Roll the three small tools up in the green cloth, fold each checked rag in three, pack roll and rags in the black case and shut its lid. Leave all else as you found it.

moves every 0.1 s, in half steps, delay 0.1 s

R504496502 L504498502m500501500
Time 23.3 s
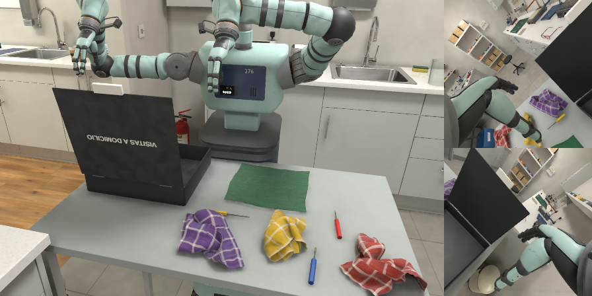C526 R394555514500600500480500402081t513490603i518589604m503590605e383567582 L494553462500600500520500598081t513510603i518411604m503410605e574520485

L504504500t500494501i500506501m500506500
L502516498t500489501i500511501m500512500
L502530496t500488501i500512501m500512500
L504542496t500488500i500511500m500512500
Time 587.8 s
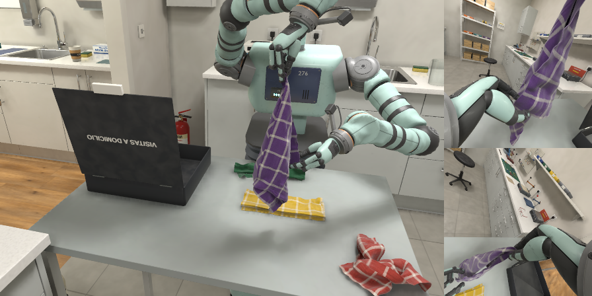C526 R531541434500600500412500453000t513535606i515543606m506537554e507513504 L542595435413547518520500598007t513475604i513447605m505463562e648599482

Lt500496500i501505500
Li501505500
Lt500497500i501505500
Lt500496500i501505500
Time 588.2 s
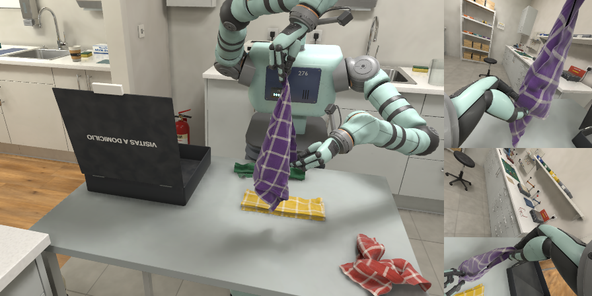C526 R531541434500600500412500453000t513535606i515543606m506537554e507513504 L542595435413547518520500598000t513471604i514453606m505463562e648599482

Li501505499
Lt500496500i501505499
Lt500496500i500504499
Lt500495500
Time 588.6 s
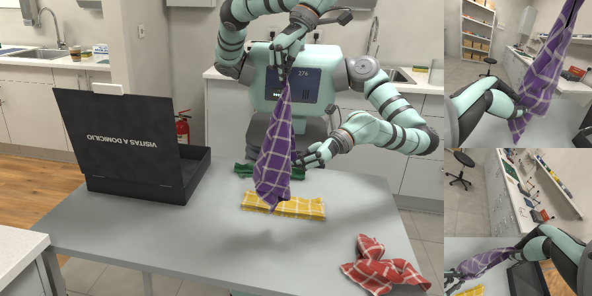C526 R531541434500600500412500453000t513535606i515543606m506537554e507513504 L542595435413547518520500598000t513468605i514455606m505463562e648599482

Lt500494500i500505499
Lt500493499
Li501506498
Lt501489496i502512496m500500497
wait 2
Lm500500497
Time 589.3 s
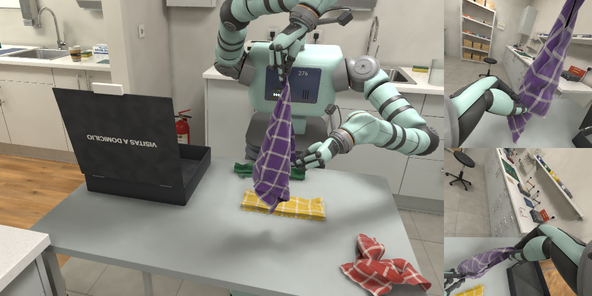C526 R531541434500600500412500453000t513535606i515543606m506537554e507513504 L542595435413547518520500598000t512468605i514455606m505463560e648599482

hold
L500496504m500500497
Lm500500497
L498498506
Lm500500498
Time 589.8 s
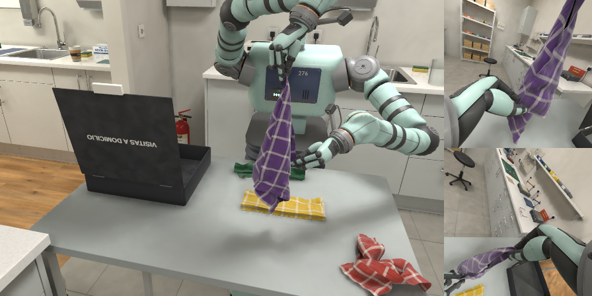C526 R531541434500600500412500453000t513535606i515543606m506537554e507513504 L543595435413547518520500598000t512468605i514455606m505463556e648599482

hold
L500496502
hold
hold
hold
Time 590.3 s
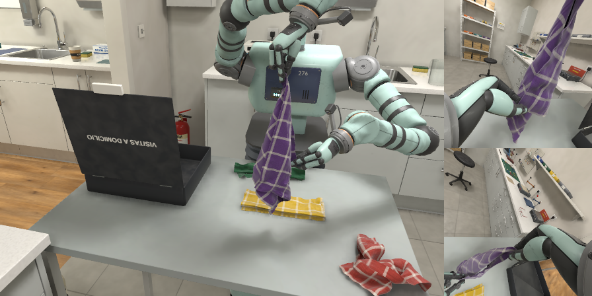C526 R531541434500600500412500453000t513535606i515543606m506537554e507513504 L543595435413547518520500598000t512468605i514455606m505463554e648599482

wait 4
R496500504 L502494500498500498500
R494502504498502500500 L508492498498500494500
R490504503498504498500 L514490495498500492500
R488506503498504498500 L521486491497500490500
R486508503496504498500 L525482487497500488500
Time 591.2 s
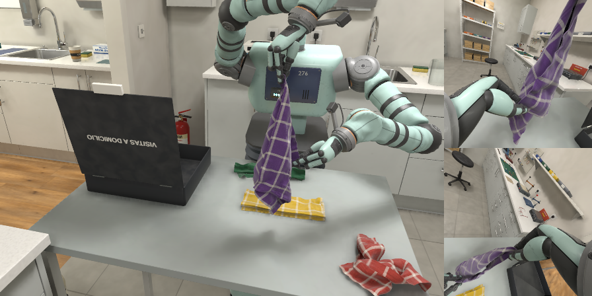C526 R530543434501600499411500454000t513535606i515543606m506537554e505513504 L545594434416551517520500598000t512468605i514455606m505463554e650595481

R482512501496506498500 L529480486497500484500
R480514499496506500500 L527476486497500482500
R480518499496506500500 L525474485495500480500
R478520499496508498500 L525472483495500478500
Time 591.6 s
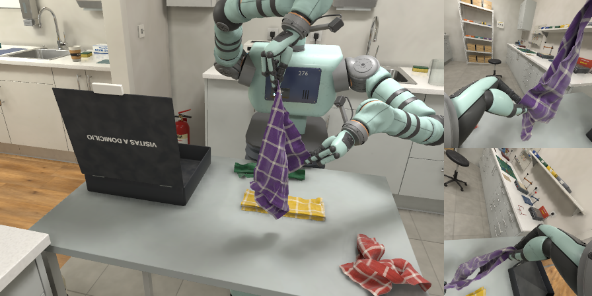C526 R526546433501600496409499458000t513535606i515543606m506537554e501514504 L552590430423561516520500598000t512468605i514455606m505463554e654586478

R476518497498508498500 L523470483495500478500
R476520495498506498500 L519470483495500476500
R476522495496506498500 L519470483495500476500
R476522495496506500500e481522489 L515468483493500476500
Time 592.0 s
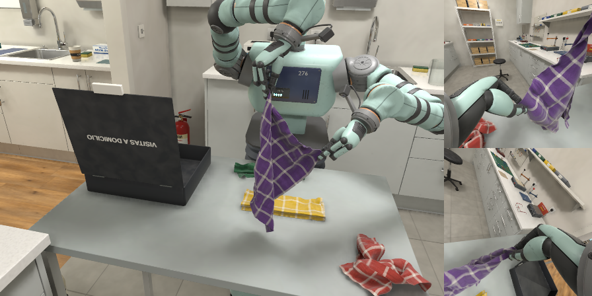C526 R521551431502600494407500463000t513535606i515543606m506537554e496516503 L558585425435575513520500598000t512468605i514455606m505463554e653575475

R478524495496504500500 L513466483493500476500
R478526493496504498500 L509468483495500476500
R478526493498506498500 L507468482495500476500
R478524493498506500500 L507468482493500476500
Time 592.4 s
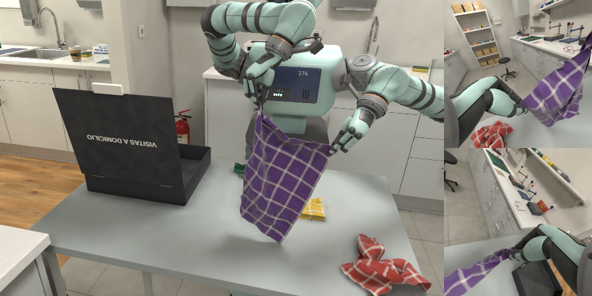C526 R517558429503600491406500467000t513535606i515543606m506537554e492520501 L561579421450586510521500598000t512468605i514455606m505463554e649566472

R480526493496504500500 L505470482493500476500
R483528491496504498500 L501472482495498476500
R485528491496504498500 L497474484495498476500
R486526493496504500500 L495478486495500478500
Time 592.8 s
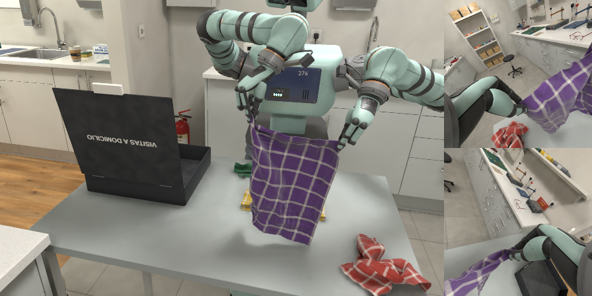C526 R513564426504599489405500470000t513535606i515543606m506537554e490523500 L563573416467594507520500598000t512468605i514455606m505463554e643557469

R488520495496502500500 L495482490495500482500
R492514498 L496486494495500488500
R496508500498502500500 L498488496496500492500
R498504502 L498492500
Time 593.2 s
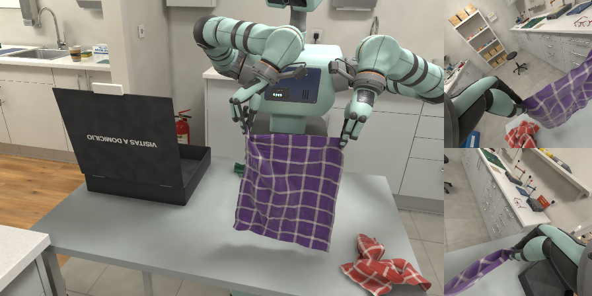C526 R511569424504599487404500471000t513535606i515543606m506537554e489526499 L562570413478598504520500598000t512468605i514455606m505463554e638553468

hold
hold
hold
hold
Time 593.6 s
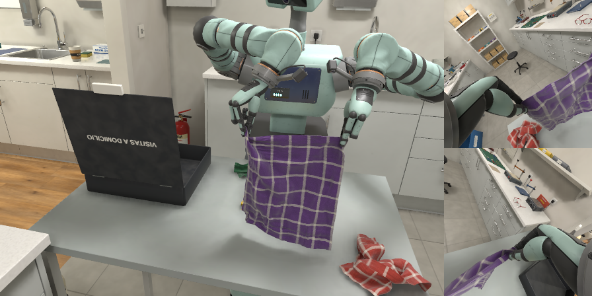C526 R511570424504599486404500472000t513535606i515543606m506537554e488526499 L562570413479598504520500598000t512468605i514455606m505463554e637553468

hold
hold
hold
hold
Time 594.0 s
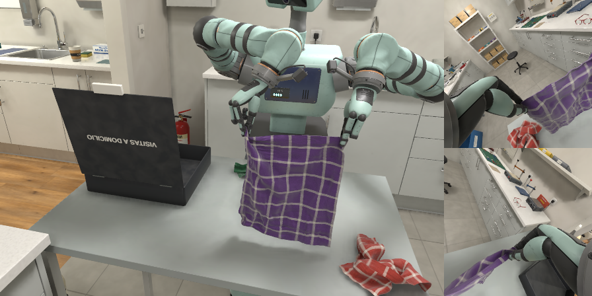C526 R511570424504599486404500472000t513535606i515543606m506537554e488526499 L562570413479598504520500598000t512468605i514455606m505463554e637553468

hold
hold
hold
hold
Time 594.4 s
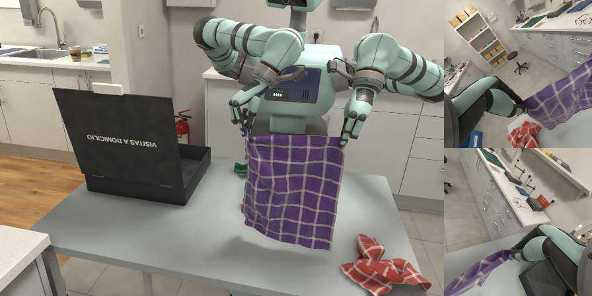C526 R511570424504599486404500472000t513535606i515543606m506537554e488526499 L562570413479598504520500598000t512468605i514455606m505463554e637553468

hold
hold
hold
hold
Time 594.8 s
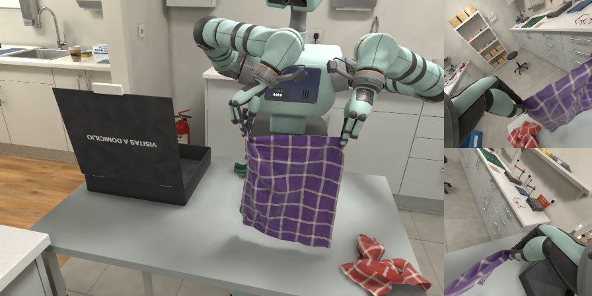C526 R511570424504599486404500472000t513535606i515543606m506537554e488526499 L562570413479598504520500598000t512468605i514455606m505463554e637553468

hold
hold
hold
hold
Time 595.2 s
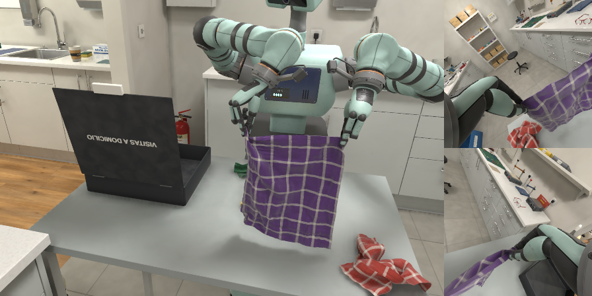C526 R511570424504599486404500472000t513535606i515543606m506537554e488526499 L562570413479598504520500598000t512468605i514455606m505463554e637553468

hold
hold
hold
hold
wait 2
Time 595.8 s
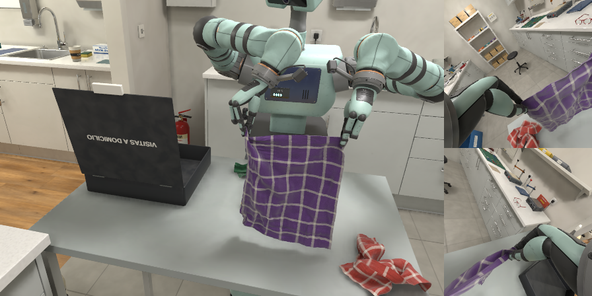C526 R511570424504599486404500472000t513535606i515543606m506537554e488526499 L562570413479598504520500598000t512468605i514455606m505463554e637553468

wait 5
R500502504500498500500 L500502504500500498500
R498508506500496500500 L498508504498500496500
R496514508500494500500 L498514506498500494500
R495520510500492500500 L497518510498500492500
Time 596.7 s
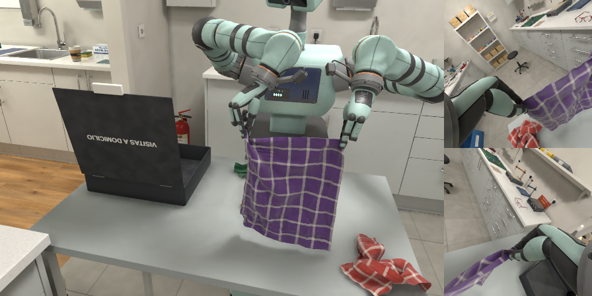C526 R510572425504599487405500469000t513535606i515543606m506537554e486527499 L562572413482598503520500598000t512468605i514455606m505463554e637554468

R497524514500494500500 L497522514498500492500
R499526518500496500500 L499526518498500494500
R501526522 L503526522
R502526526500498498500 L504526526
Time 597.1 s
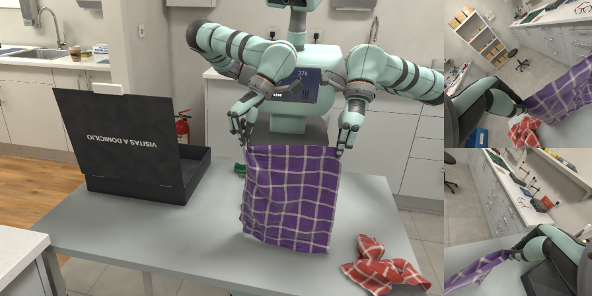C526 R510578428504599487406499466000t513535606i515543606m506537554e482528499 L562578416487599502520501598000t512468605i514455606m505463554e639556468

R506526528 L504526528
R506524530 L504524528502500500500
R504522530504500500500 L506522528504500500500
R504522528 L506522530504500498500
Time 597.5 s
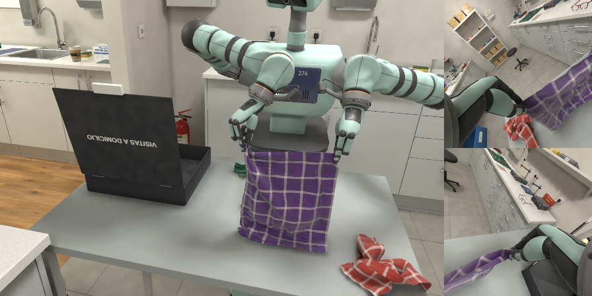C526 R511585434505599488406500465000t513535606i515543606m506537554e479528500 L564585422486599503520500598000t512468605i514455606m505463554e643559469

R506522528504502498500 L504522530504500498500
R506520530506502498500 L504520530506500498500
R504520532506500498500 L506520530506500498500
R504520532506500498500 L506522530506500498500
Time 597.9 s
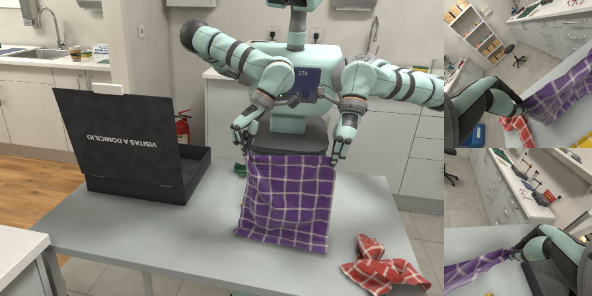C526 R513590440506599491406502466000t513535606i515543606m506537554e478528501 L565590428487599507520496598000t512468605i514455606m505463554e645560470

R506518530508500498500 L506520530508500498500
R506518530512500499500 L506518530512500499500
R506518532514500497500 L506518532512500497500
R506518530512500497500 L504516530512500497500
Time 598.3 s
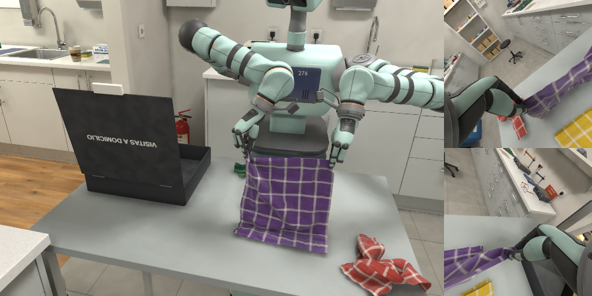C526 R514595447507600499406507466000t513535606i515543606m506537554e478528501 L566595435489598514520488597000t512468605i514455606m505463554e648561471

R504516528510500497500 L502514528512500499500
R503512524508500498500 L503512524510502499500
R503508518508500498500e506498498 L503508518506500498500
R501504512e508492500 L503504512504500498500
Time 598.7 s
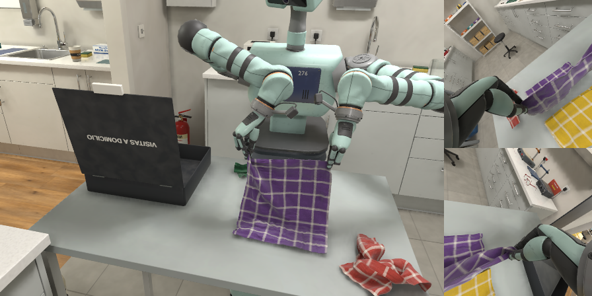C526 R515599452509599506406510467000t513536606i515543606m506537554e478528501 L567599440490597521520481596000t512468605i514455606m505463554e648561472

Re504500498 L502500508
R500498504502500500500 L500498504
hold
hold
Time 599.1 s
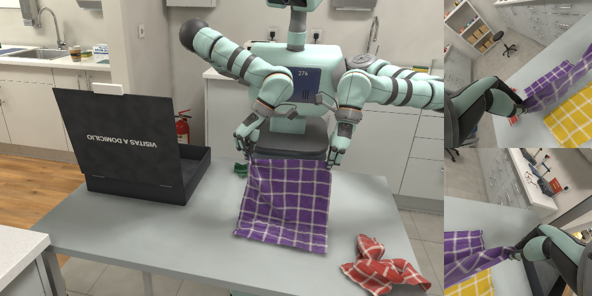C526 R515599453509599508406511467000t513536606i515543606m506537554e478528501 L567599441491597522520480596000t512468605i514455606m505463554e649561472

hold
hold
R500496502
hold
R500496502
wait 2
R500498500498500500500 L498498498
R498498496496500500500 L498498492502502500500
R496498492496500502500 L497498488
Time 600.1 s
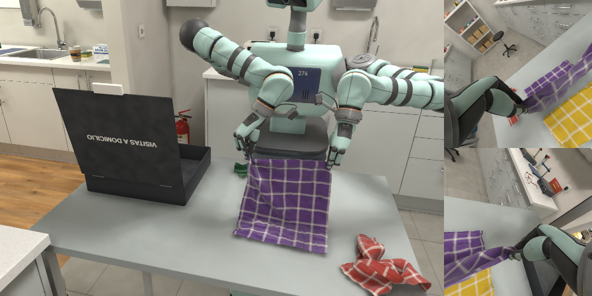C526 R516599452509599507406511466000t513536606i515543606m506537554e478528501 L567599440491597523520479596000t512468605i514455606m505463554e648562471

R497500488494500502500 L493500482502504500500
R495500486492500502500 L491500475502504498500
R493500484492500502500 L492500471502504498500e478516493
R493500482492500502500 L492500469502506500500
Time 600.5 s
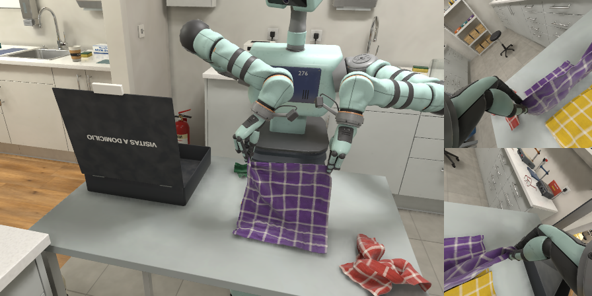C526 R515599449508600502406508466000t513536606i515543606m506537554e479529500 L566600435492596525523477595000t512468605i514455606m505463554e645564470

R495500480492500502500 L492500469502506500500
R495502480492500502500 L492500471502506500500
R495504482492500502500 L492502471502504498500
R493508480 L492506471502502498500
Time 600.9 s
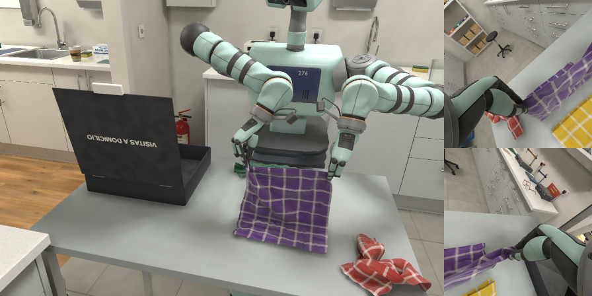C526 R513600443507600496406505466000t513535606i515543606m506537554e479531499 L564601428494596528527474593000t512468605i514455606m505463554e640565469

R491510477 L492510473
R491512475 L491514475502500500500
R491512475 L491514475
R491514475 L491514475502500498500
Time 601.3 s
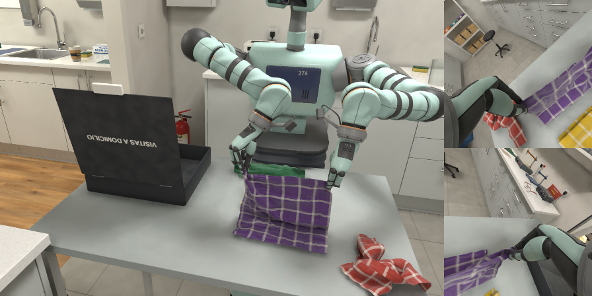C526 R512603437506600495406504466000t513535606i515543606m506537554e480535497 L562604421494595531527472592000t512468605i514455606m505463554e634567467

R491514475 L491514475
R491514475 L491514475502500500500
R491514475500500500500 L491514475
R491516477 L491516477
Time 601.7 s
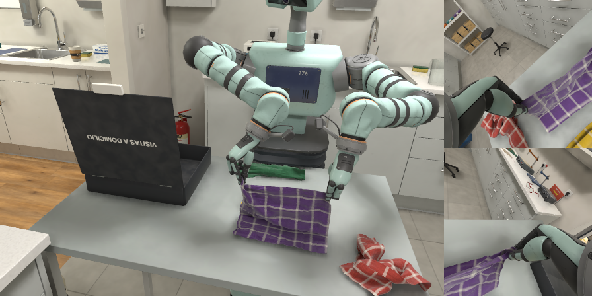C526 R510607431506600496406504466000t513535606i515543606m506537554e482540495 L561608415495594533527470591000t512468605i514455606m505463554e628569467

R493518480 L493516478500500498500
R493518480 L493518478
R491518479 L493518480
R493518480 L493518482
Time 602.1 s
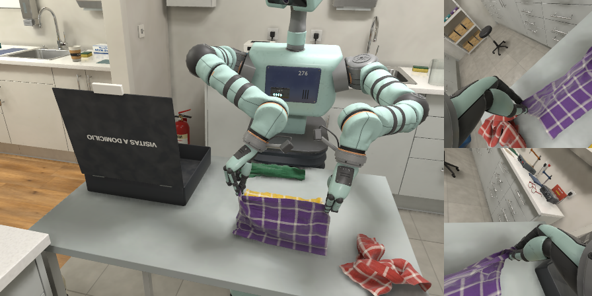C526 R508612426506600496406505466000t513535606i515543606m506537554e484546493 L559612409496594534527469591000t512468605i514455606m505463554e622571466

R493520480 L493518482
R495516484 L495516484
R495514488 L495512486
R496508492 L496508492
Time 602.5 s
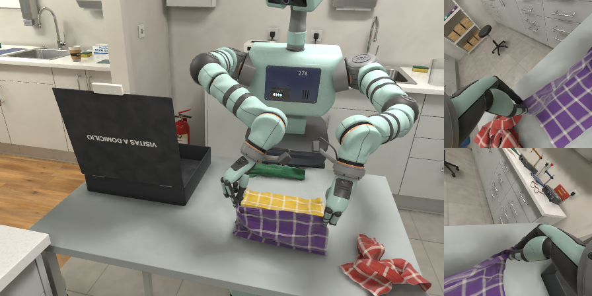C526 R507617421506600496406505466000t513535606i515543606m506537554e487551492 L558617404496594533527469591000t512468605i514455606m505463554e616572466

R496504494 L498506496
hold
R500498502
hold
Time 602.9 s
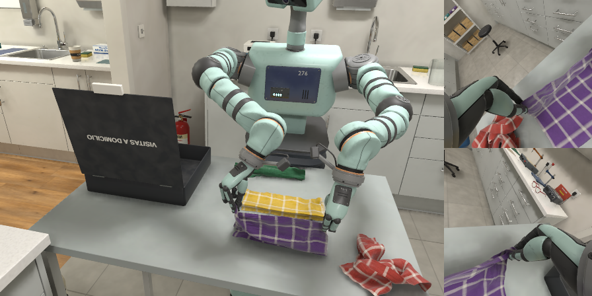C526 R506618419506600496406504466000t513535606i515543606m506537554e488552491 L557618403496594533527469591000t512468605i514455606m505463554e614572467

hold
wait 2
Re492534500
Re484560501
Re486570503
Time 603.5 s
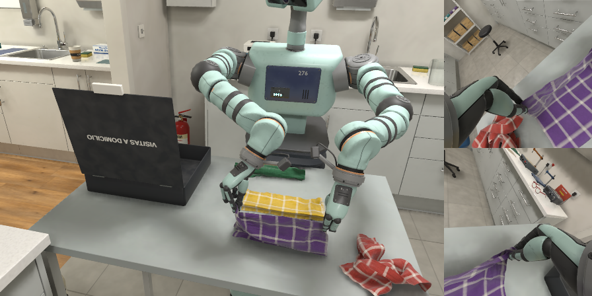C526 R507618419506600496406505466000t513535606i515543606m506537554e485558491 L557618403496594533527469591000t512468605i514455606m505463554e614572467

Re494572504
Re502572504
Re512572507
R502498504e520572507
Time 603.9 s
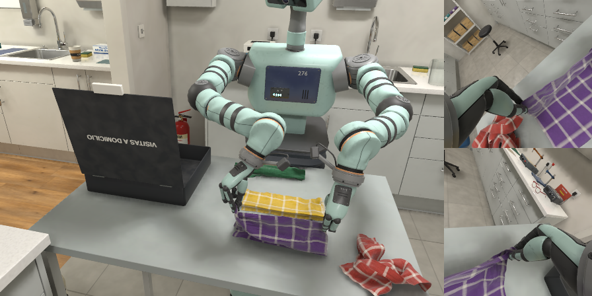C526 R506618419507600496406505466000t513535606i515543606m506537554e484573493 L557619403496594533527469591000t512468605i514455606m505463554e614572467

Re528568508
R502498504e536562508
Re541556510
R500498504e545548511
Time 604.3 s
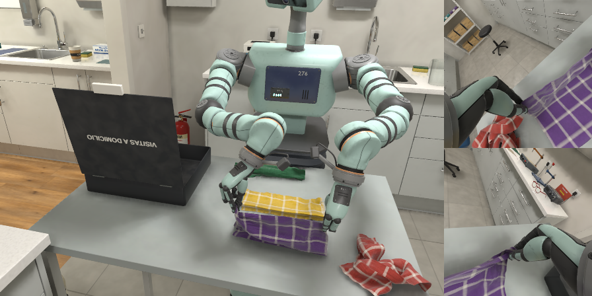C526 R506618419507600496406505466000t513535606i515543606m506537554e491587495 L557618403496594533527469591000t512468605i514455606m505463554e614572466

Re547540511
Re550532509
Re550526509
R502498506e536516506 L502498504498500502500
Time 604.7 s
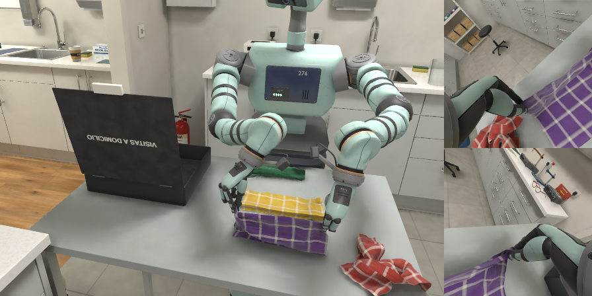C526 R506618419507600496406505466000t513535606i515543606m506537554e502596497 L557619403496594533527469591000t512468605i514455606m505463554e614572467

R502500508498500502500 L502500508494500502500
R503502510 L503502512490500503500
R503506514496500502500 L505504516486500505500
R505508516496500502500 L505508520482500505500
